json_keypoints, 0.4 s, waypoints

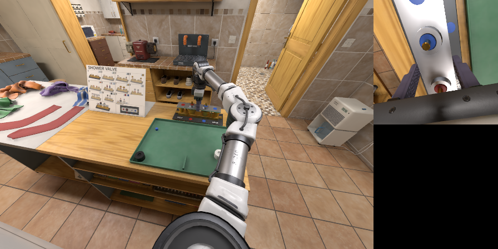R 897 112 955, 1 -1 -100, -100 -4 -1, 57. Base. Camera 251 21 1380, 72 19 -67, 25 -97 0
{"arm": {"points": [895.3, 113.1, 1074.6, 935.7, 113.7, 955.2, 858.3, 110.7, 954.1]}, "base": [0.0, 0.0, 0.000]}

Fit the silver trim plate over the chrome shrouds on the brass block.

{"arm": {"points": [895.3, 113.1, 1073.6, 943.3, 114.0, 954.3, 850.9, 110.5, 953.0]}, "base": [0.1, 0.0, 0.000]}
